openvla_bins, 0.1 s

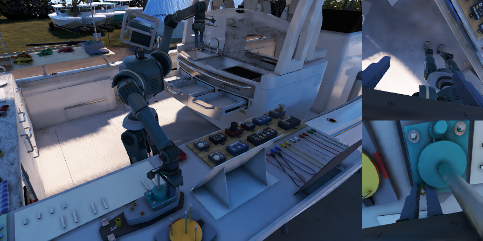R -42 310 1006, 0 86 51, -61 -40 68, 13. L 116 -512 1524, 0 86 51, -31 48 -82, 110. Base. Camera 865, 0 -86 -51

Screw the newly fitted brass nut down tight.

128 128 128 128 139 134 1 128 128 128 128 128 128 255 128 128 128
